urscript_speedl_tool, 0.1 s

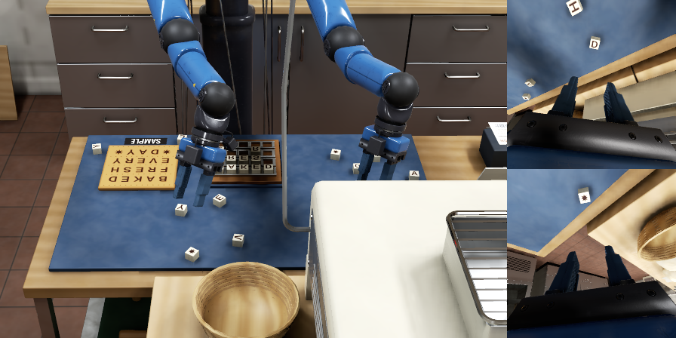R -136 1011 1298, -28 85 -45, 85 0 -53, 44. L 275 1013 1358, -21 95 -23, 75 0 -66, 44. Base. Camera 1203, 0 58 81, 100 -1 0

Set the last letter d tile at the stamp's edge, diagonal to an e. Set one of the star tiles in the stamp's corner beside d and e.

speedl(in_tool([0.046, 0.001, 0.077, 0.00, 0.00, 0.00]), a=5) # right
rq_move(137) # right
speedl(in_tool([0.028, -0.001, 0.086, 0.00, 0.00, 0.00]), a=5) # left
rq_move(136) # left
set_base([0.000, 0.000, 0.00])
